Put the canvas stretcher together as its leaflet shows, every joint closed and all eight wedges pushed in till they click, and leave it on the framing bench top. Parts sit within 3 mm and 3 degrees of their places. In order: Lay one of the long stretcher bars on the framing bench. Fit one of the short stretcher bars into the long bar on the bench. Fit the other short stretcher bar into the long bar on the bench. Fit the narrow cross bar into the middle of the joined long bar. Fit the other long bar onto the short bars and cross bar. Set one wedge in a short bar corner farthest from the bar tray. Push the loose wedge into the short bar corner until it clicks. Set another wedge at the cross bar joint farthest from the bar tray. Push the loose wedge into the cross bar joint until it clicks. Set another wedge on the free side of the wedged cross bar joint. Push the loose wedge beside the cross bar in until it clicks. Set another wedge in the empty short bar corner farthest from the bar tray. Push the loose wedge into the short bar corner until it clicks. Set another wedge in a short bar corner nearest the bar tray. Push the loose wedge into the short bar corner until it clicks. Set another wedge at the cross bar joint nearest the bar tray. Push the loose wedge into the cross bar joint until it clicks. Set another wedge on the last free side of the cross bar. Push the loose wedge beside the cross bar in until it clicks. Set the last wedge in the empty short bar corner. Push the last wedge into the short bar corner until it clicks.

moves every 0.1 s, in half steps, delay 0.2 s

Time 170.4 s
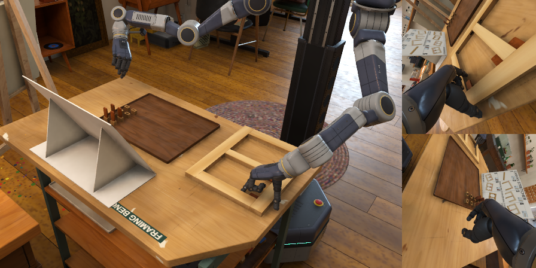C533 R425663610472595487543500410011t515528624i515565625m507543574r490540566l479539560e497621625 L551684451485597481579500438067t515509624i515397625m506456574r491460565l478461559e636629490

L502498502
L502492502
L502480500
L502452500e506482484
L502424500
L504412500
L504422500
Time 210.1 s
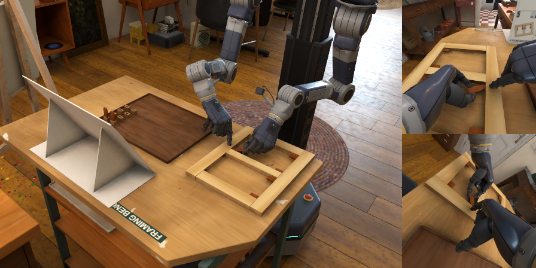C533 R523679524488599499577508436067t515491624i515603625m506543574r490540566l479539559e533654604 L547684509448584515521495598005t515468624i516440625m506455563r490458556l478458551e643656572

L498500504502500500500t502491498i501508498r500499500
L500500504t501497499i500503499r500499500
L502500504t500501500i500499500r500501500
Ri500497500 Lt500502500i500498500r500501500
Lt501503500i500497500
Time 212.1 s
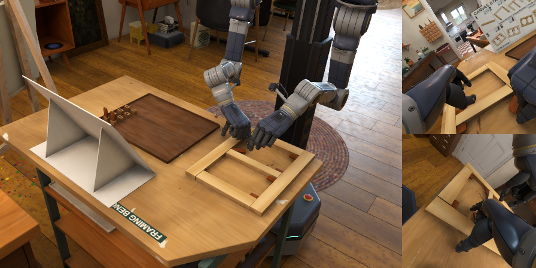C533 R539684522493600495577502436067t515490624i515602625m506543574r490540566l479539559e539656608 L551665486465593485572537559012t515472624i516435625m507457574r490460566l478462559e634659562

R482498476 L509482455459538488500
R489498487 L509484455459538486500
R496498496 L506486458461536488500
L504490476475522493500
L503496494490508497500
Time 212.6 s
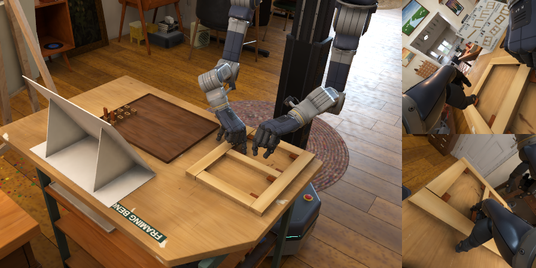C533 R535684517493600495577502436067t515490624i515602625m506543574r490540566l479539559e536654604 L553661473467587463590541515012t515472624i515434625m507457574r490460566l478462559e629658553

hold
hold
Ri500501500
hold
R498498502i499501500
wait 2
R500498502
hold
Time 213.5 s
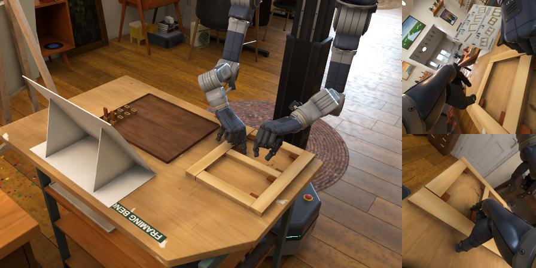C533 R535684516493600495577502436067t515491624i515603625m506543574r490540566l479539559e536654603 L553660471467585460591540510012t515472624i515434625m507457574r490460566l478462559e629658552

hold
R508500503
R514500501
R517500492500498500500
R516500481
R506500479500500502500
R494498481t500507501i500493501
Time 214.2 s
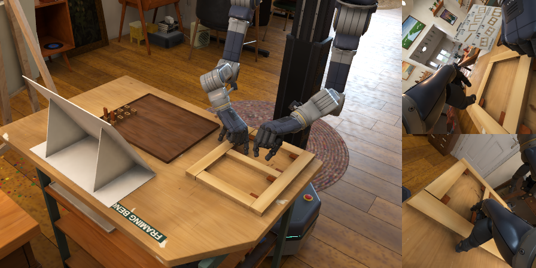C533 R538684515493600495577502437067t515491624i515603625m506543574r490540566l479539559e536654602 L553660471467585460591540510012t515472624i515434625m507457574r490460566l478462559e629658552

R489498489t500515501i500485501 L500498504
R490498495500500500500t500511501
R494500501t499500500i501499500
R496500504t500506501i501496501m500500499r500500499l500501499
R495500506498500500500t501525499i502478499m500500497r500500497l500501498
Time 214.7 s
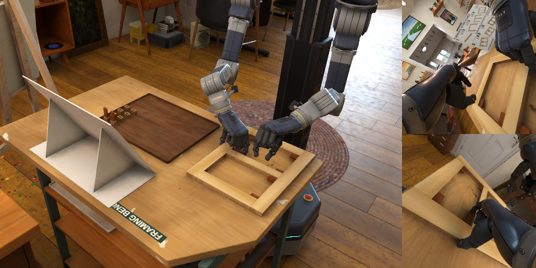C533 R537684511492600495577503436050t516501625i515589626m506543574r490540566l479539559e534652599 L553660472467585460591540510012t515472624i515434625m507457574r490460566l478462559e629658552

R495500506498500498500t502540495i503462495l501500497
R498500504t502538493i503463493m500500497r500500497l501500497
R500498504498500498500t502538493i503462492m500500497r500500497
Rm500500497r500500497l500500498
R500498502t502536493m500500497r500500497l500500498
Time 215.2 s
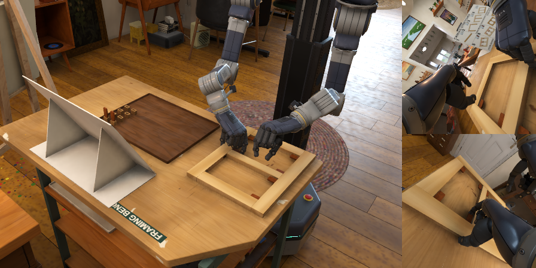C533 R536684512493600494577502436042t515508625i515586626m506544570r490540562l479539556e534653600 L553660472467585460591540510012t515472624i515434625m507457574r490460566l478462559e629658552

Rm500500497r500500497l500500498
Rm500500497l500501498
Rt502537493m500500497r499501498l500501498
Rt501528496i502471496
Rt500510500i500490500m500500501r500500501l500499500
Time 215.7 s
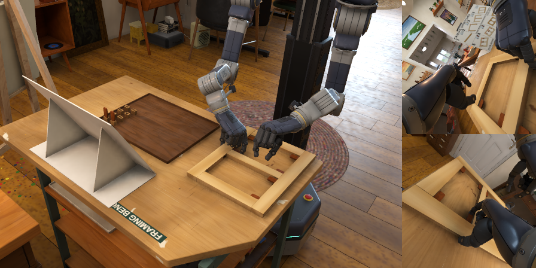C533 R536684512494600494577501436042t515508625i515586626m506544565r491540558l479540553e534653600 L553660472467585460591540510012t515472624i515434625m507457574r490460566l478462559e629658552

Rt500499500i500501500m500500502l500499501
Rt500498500i500502500
Rt500497500i500503500
Rt500497500i500504500
Rt500488499i500512499m500500504r500500502l501500502
Rt500488499i500512499m500500506r500500504l501499503
R502500502m500500506l500500504
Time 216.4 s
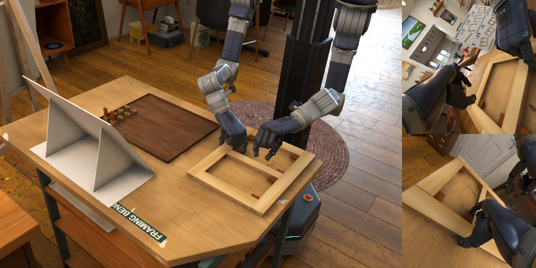C533 R536684512494600494577501436053t515500625i515594626m506544567r490540559l479539554e534653600 L553660472467585460591540510012t515472624i515434625m507457574r490460566l478462559e629658552

Rm500500504l500500503
Rr500500502l500500503
Rr500500502
R500498502m500500501r500500502
Rr500500502l500500501
R502498500i500501500
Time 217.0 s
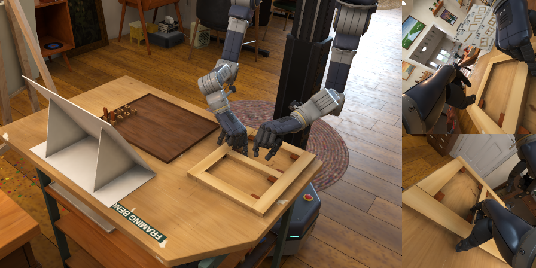C533 R536684511494600494577501436066t515491624i515602625m506543574r490540565l479539559e534653600 L553660472467585460591540510012t515472624i515434625m507457574r490460566l478462559e629658552

R502492500
R500482502
R500454502
R500428502
R500414502
R502418502
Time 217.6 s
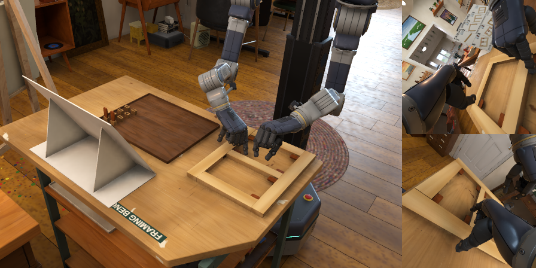C533 R536677511494600494577501436066t515491624i515602625m506543574r490540566l479539560e533651597 L553660472467585460591540510012t515472624i515434625m507457574r490460566l478462559e629658552

R502450502
R500482502
hold
hold
B500499499
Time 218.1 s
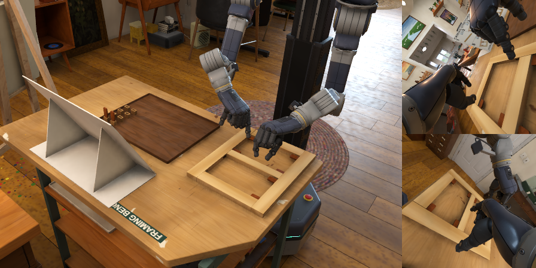C533 R536663511494600494577501436066t515491624i515602625m506543574r490540566l479539560e531649593 L553660472467585460591540510012t515472624i515434625m507457574r490460566l478462559e629658552

B501494491
B502486475
R495500506 B503476458
B503468445
B503463436
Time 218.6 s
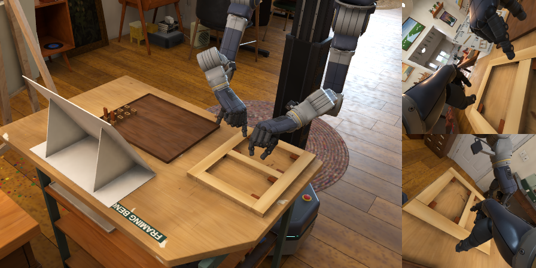C533 R529663516493600495574502433066t515491624i515602625m506543574r490540566l479539560e525649601 L544660475464585462591541505012t515472624i515434625m507457574r490460566l478462559e620658553

B503462433
B503464437
B504469446
B504476458
B503486474
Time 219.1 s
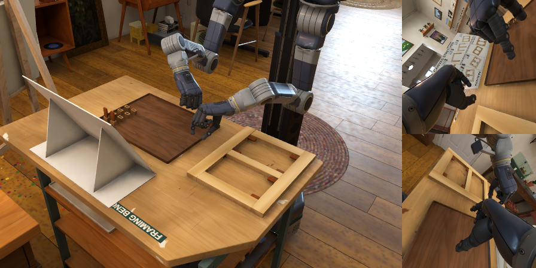C533 R493663549492600496556501417066t515491624i515602625m506543574r490540566l479539560e512650634 L498660506457585471590540484012t515472624i515434625m507457574r490460566l478462559e594659564

hold
hold
hold
hold
hold
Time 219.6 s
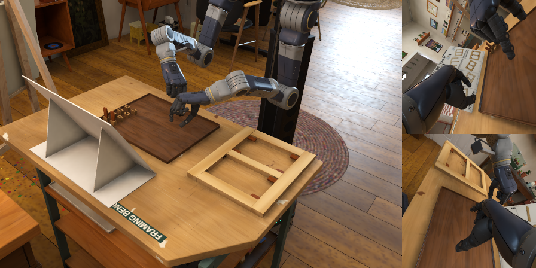C533 R486663558492600496551501414066t515491624i515602625m506543574r490540566l479539560e510650639 L488660514455585474589540478012t515472624i515434625m507457574r490460566l478462559e588659566

hold
hold
hold
hold
hold
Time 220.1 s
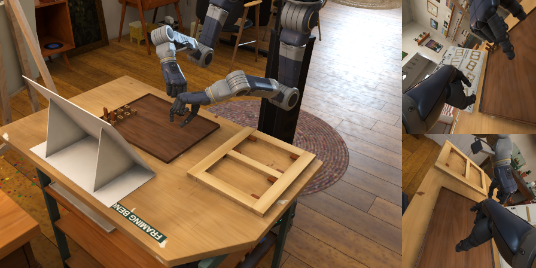C533 R485663558492600496551501414066t515491624i515602625m506543574r490540566l479539560e510650639 L488660515455585474589540478012t515472624i515434625m507457574r490460566l478462559e588659566

R455500546498502504500 L460500540484506498500
R409500587495504510500 L420502575468514497500
R389500604493506509500 L403506591462516494500
R391500602493504509500 L403506591462516494500
R392500600495504512500 L403506591462518496500
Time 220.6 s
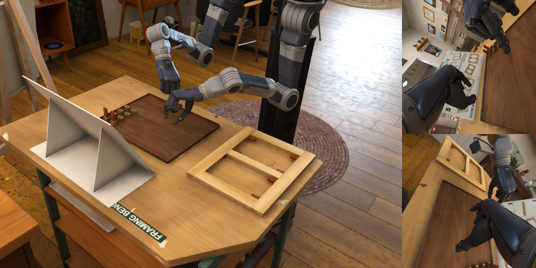C533 R473663569487599494549501413066t515491624i515602625m506543574r490540566l479539560e508651645 L477660524455582465588535467012t515472624i515434625m507457574r490460566l478462559e585658564

R394500600495504512500 L405506589462518496500
R394500600495504510500 L405506589462516496500
R394498600495506510500 L405506591462516496500
R392500600495506512500 L407506587464518496500
R400500593495504512500 L414510578466516497500
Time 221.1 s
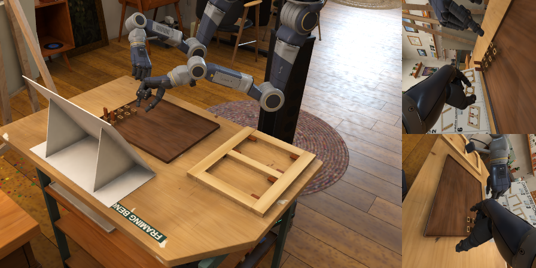C533 R442663595478597489545500411066t515491624i515602625m506543574r490540566l479539560e500648652 L451661545452569446583515446012t515472624i515434625m507457574r490460566l478462559e567654559

R440500558 L433520544476510498500
L455532512488506499500
R504500502 L471536489
L482534482
L489524487
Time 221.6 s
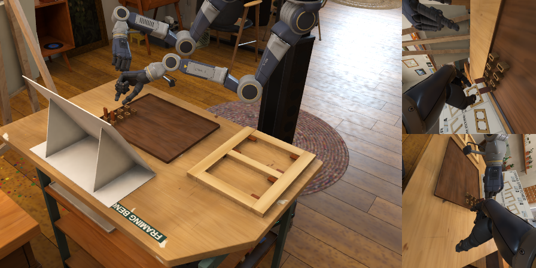C533 R425662611472595486543500410066t515491624i515602625m506543574r490540566l479539560e493644656 L432666556448558437577500436012t515472624i515434625m507457574r490460566l478462559e553648559

hold
L500504504
hold
L502502504
hold
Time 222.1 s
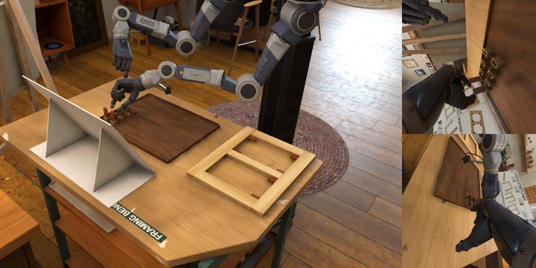C533 R425662611472595487543500410066t515491624i515602625m506543574r490540566l479539560e493644656 L430670553448557437577500436012t515472624i515434625m507457574r490460566l478462559e552647559

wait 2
R500502502 L501502506
L501502508
R502502502
hold
R502502504
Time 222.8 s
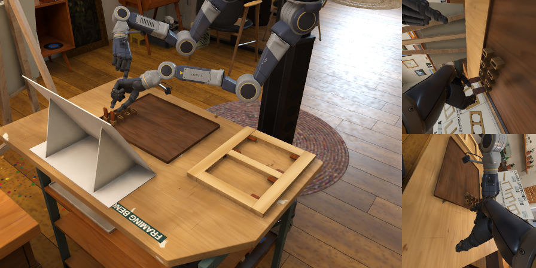C533 R425662610472595487543500410066t515491624i515602625m506543574r490540566l479539560e493644656 L429670553448557437577500436012t515472624i515434625m507457574r490460566l478462559e552647559

hold
L498504500
L493510493500498500500
L489514491500498502500
L489516491
L493512493
L496506498
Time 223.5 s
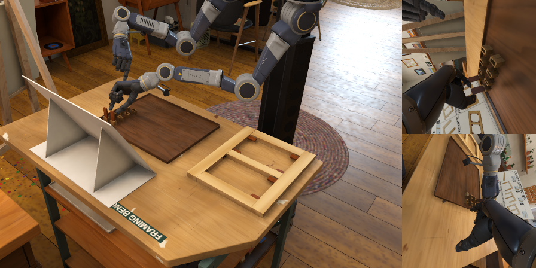C533 R425663610472595487543500410066t515491624i515602625m506543574r490540566l479539560e493644656 L427672551448557437578501437012t515472624i515434625m507457574r490460566l478462559e551646559

L500504502
hold
hold
Lt500496500i500504500
Li500505500
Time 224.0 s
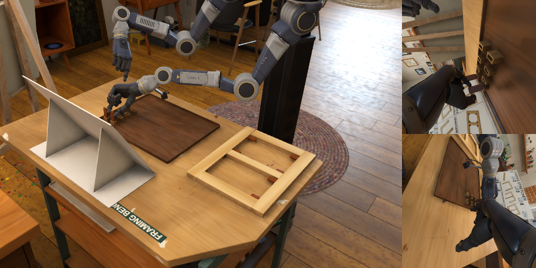C533 R425663610472595487543500410066t515491624i515602625m506543574r490540566l479539560e493644656 L426673549448557437578501437012t515472624i515434625m507457574r490460566l478462559e550646558

Lt500496500i501505500
Lt500496500i500504500
Lt500499500i500503499
Lt501495498i501507497m500500499r500500499l501499499
Lt501490497i502511496m500500497r500500497l501499497
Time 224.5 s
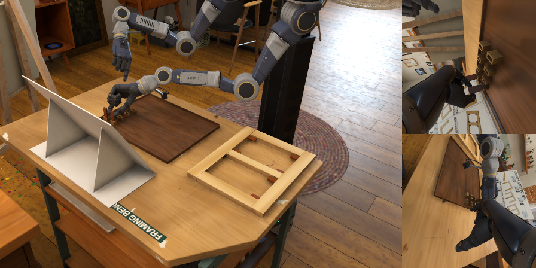C533 R425663610472595487543500410066t515491624i515602625m506543574r490540566l479539560e493644656 L426673549448557437578501437006t515469625i515439626m507457574r490460566l478462559e550646558

Lt501489497
Lt501489497m500500497r500500497l501500497
Lm500500497r500500497
Lm500500497l500500498
Lm500500497r500500497l500500498
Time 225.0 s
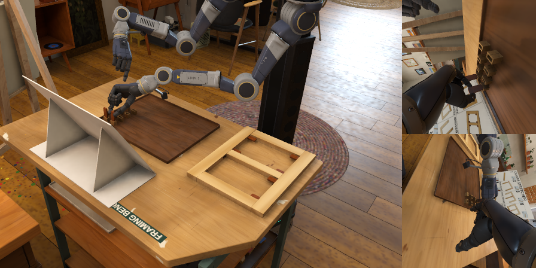C533 R425663610472595487543500410066t515491624i515602625m506543574r490540566l479539560e493644656 L426673549448557437578501437005t515468624i516440625m507456570r490460562l479461555e550646558

hold
Lm500500497r500499497l500499498
hold
Lm500500497r500499498
Lr500499498l500499499
L501496506
L501466506m500499498r500499499l500499499
L502432504
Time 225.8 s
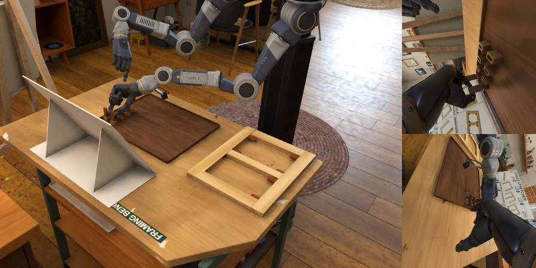C533 R425663610472595487543500410066t515491624i515602625m506543574r490540566l479539560e493644656 L427673549448557437578501437005t515468624i516440625m507456564r490459556l478459551e550646558

L502418504
L502424504r499499499
L499452506
hold
hold
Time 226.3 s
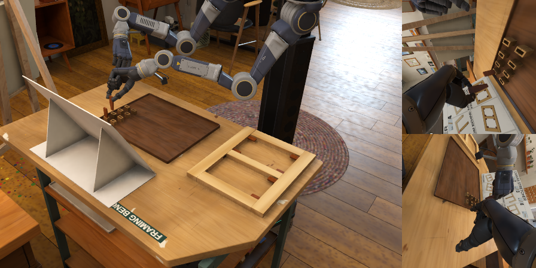C533 R425663610472595487543500410066t515491624i515602625m506543574r490540566l479539560e493644656 L427655549448557437578501437006t515468624i516440625m507455562r490457556l478458551e547643556

hold
B500501501
B499506509
B497515524
L506500499 B495525541
B494533554
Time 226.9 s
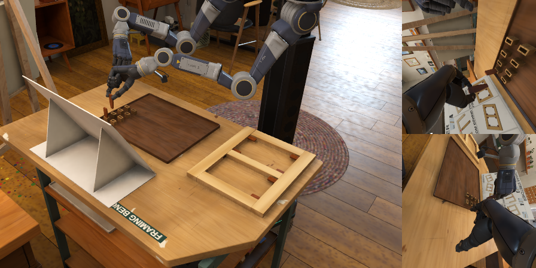C533 R426663607473595486545500411066t515491624i515602625m506543574r490540566l479539560e494644651 L428655546449557436579501438006t515468624i516440625m507455562r490457556l478458551e552643553

B493539562
B492541565
B492538563
B491532556
B492524543
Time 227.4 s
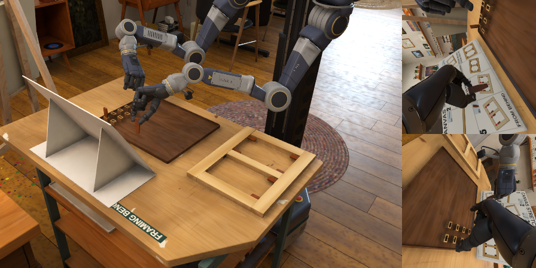C533 R449662559476595481563500423066t515491624i515602625m506543574r490540566l479539560e505644615 L465655499464557426590502457006t515468624i516440625m507455562r490457556l478458551e583643533

L493508491 B496516528
hold
hold
hold
hold
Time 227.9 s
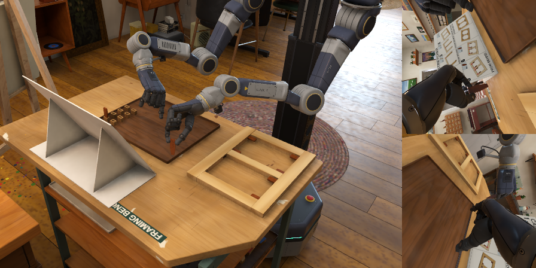C533 R463663537478595478572501430066t515491624i515602625m506543574r490540566l479539560e511643602 L486656480472557423594501467006t515468624i516440625m507455562r490457556l478458551e596643527

hold
hold
hold
hold
hold
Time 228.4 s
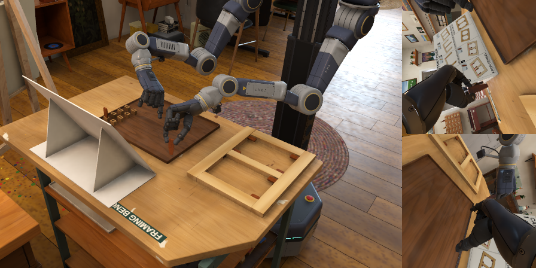C533 R463663538478595478571500430066t515491624i515602625m506543574r490540566l479539560e511643602 L485655481472557423594501467006t515468624i516440625m507455562r490457556l478458551e596643527

hold
R527498491502498500500 L528502501524492500500
R550500479506498499500 L554508499546484501500
R559500474508496499500 L564510498556480500500
R559498474508496499500 L564510500556480500500
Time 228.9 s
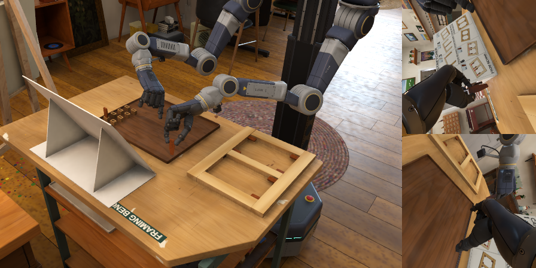C533 R466663536479595479572500431066t515491624i515602625m506543574r490540566l479539560e513644601 L488657482476566429596505471006t515468624i516440625m507455562r490457556l478458551e598644527

R557500475506498499500 L562510500556480500500
R556502477506498497500 L562512498556478500500
R556500477506496497500 L562512498556478500500
R557500475506496499500 L562514498557480498500
R557500475506496499500 L562514498556482500500
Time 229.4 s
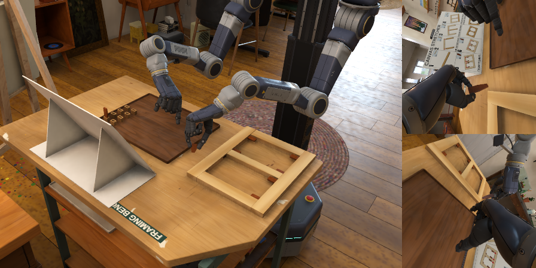C533 R481664530481597485574504433066t515491624i515602625m506543574r490540566l479539560e517646599 L506661483485594468599514496006t515468624i516440625m507455562r490457556l478458551e603646527

R557500475508496499500 L565516496556480500500
R556500477508498499500 L565516496556480500500
R556500477506498497500 L562518498554480499500
R557504475506496497500 L562520498553482497500
R557512471 L558524500550482499500
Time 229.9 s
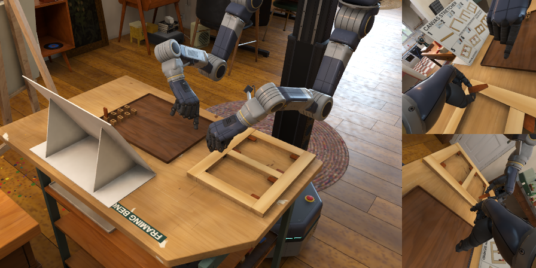C533 R496664523483598492576508435066t515491624i515602625m506543574r490540566l479539560e521647596 L523666484486597518597510521006t515468624i516440625m507455562r490457556l478458551e608648527

R558528466502498500500 L546534503538486500500
R558544462502498500500 L532546505524492498500
R545554468 L518552506512496499500
R528552481 L508552505
R513540493 L504540504
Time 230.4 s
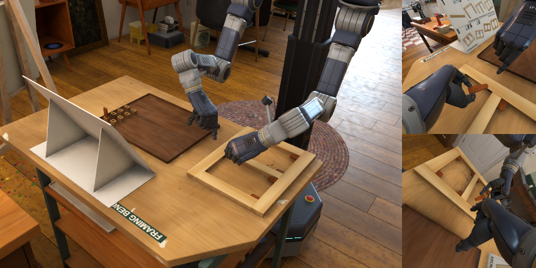C533 R512672514484599495578509438066t515491624i515602625m506543574r490540566l479539560e526648594 L535675486482586548594500535006t515468624i516440625m507455562r490457556l478458551e612651529

R504524498 L502524504
R500510502
L500502502
hold
Ri501501500
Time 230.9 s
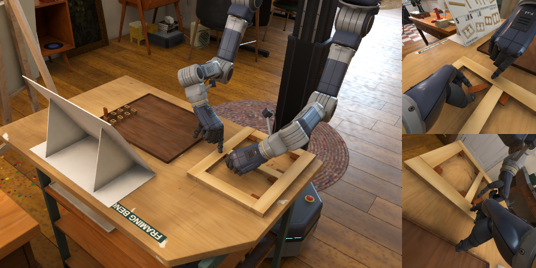C533 R514679512484599494578509438066t515491624i515602625m506543574r490540566l479539560e528649595 L535683486482585549594500535006t515468624i516440625m507455562r490457556l478458551e613652531

hold
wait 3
R502500500 L504496498
hold
Lt502489497
hold
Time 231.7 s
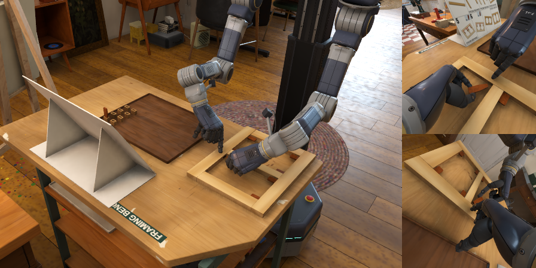C533 R514679512484599494578509437067t515491624i515603625m506543574r490540566l479539560e528649595 L535682486482585549594499535006t515468624i516440625m507455562r490457556l478458551e613651531

hold
L493504507503500490500
L489510513506500480500
L488506515505500486500
L491502513
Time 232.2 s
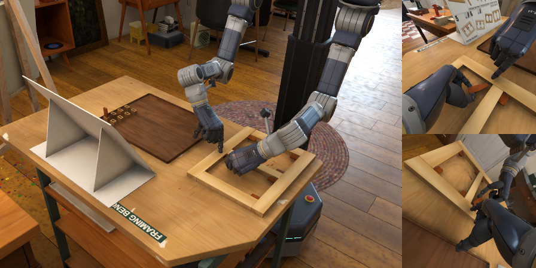C533 R514679512484599494578509437067t515491624i515603625m506543574r490540566l479539560e528649595 L534684487488585551593492535006t516468624i516440625m507455562r490457556l478458551e611650529

hold
hold
hold
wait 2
L497498506
L495498510502502500500
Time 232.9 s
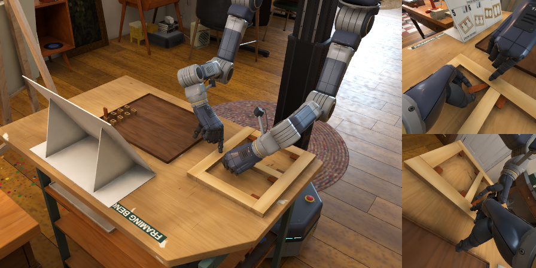C533 R514679512484599494578509437067t515491624i515603625m506543574r490540566l479539560e528649595 L533684489490585552593490535006t516468624i516440625m507455562r490457556l478458551e610650529

L495500510
L495500508500502500500
hold
L500498504t502492497i501507498
Lt500497499i500502499
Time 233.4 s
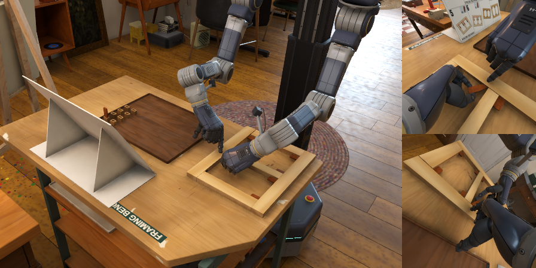C533 R514679512484599494578509438067t515491624i515603625m506543574r490540566l479539560e528649595 L532684490490585552594490534006t515468624i516440625m507455562r490457556l478458551e610650529

L500498502t500501500i500499500
Lt500502500i500498500
Lt501503500i500498500
hold
L500496500i500498500m500500501r500500501l500500501
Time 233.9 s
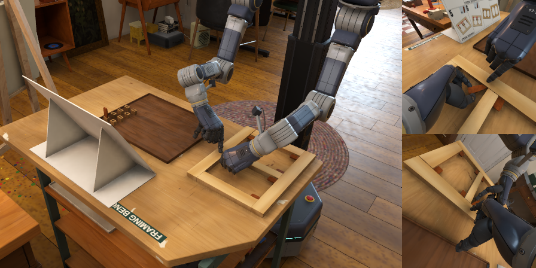C533 R514679512484599494578509437067t515491624i515603625m506543574r490540566l479539560e528649595 L531684490490585552594490534009t515470624i516437625m507455562r490457556l478458551e610650529

L502478498m500501505r500500503l500501504
L507458495i500498500m499500507r501503505l500501503
R502488498 L513444489494504501500m499501508r500502506l501502505
R503476486500500498500 L519440486486508503500r500501503l500500503
R507478446496500496500 L526452482471516505500m500501504r500500502l500500503
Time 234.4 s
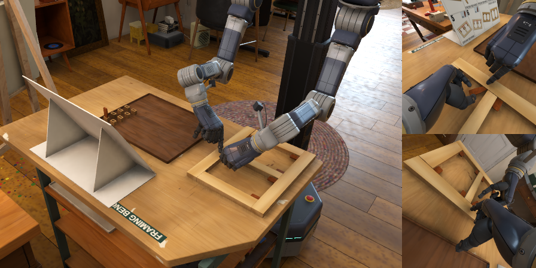C533 R514679512484599495578509437067t515491624i515603625m506543574r490540566l479539560e528649595 L533676489490586551594491533011t515472624i516434625m506456569r490460561l478460555e609649528

R513492411493500493500 L532466479461524510500i499500500m500500502r500500502
R514512419495500493500 L537474475457526512500m500500502
R511526447496502496500 L537476475455526512500r500500502l501500501
R510534481 L536476477455526510500r500500502
R512532505496500500500 L536478479455528510500r500500502
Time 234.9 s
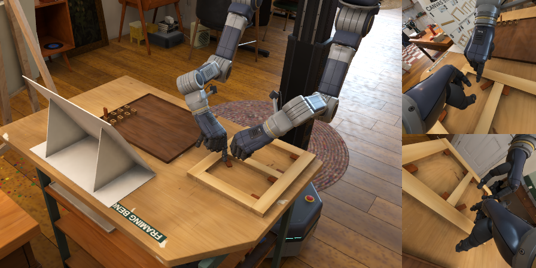C533 R517679495490599492578503437067t515491624i516603625m506543574r490540566l479539560e525642583 L541667481490597520599508514011t515472624i515434625m506457573r490460564l478460558e614651528

R518520522 L536478477455528512500l500501501
R522506526 L539478476455526512500
R524500526 L539478476455526510500
R524500524 L534482477457524510500
R515500516 L521490488473516505500
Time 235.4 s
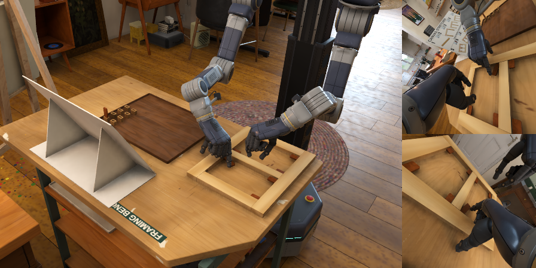C533 R522684499490599490578502437067t515491624i516603625m506543574r490540566l479539560e529646589 L551661473480596481597516483011t515472624i515434625m506457574r490460566l478461559e620654531

R505500507
R502498502 L500498500498500500500
hold
R502498502 L502498504500500500500
hold
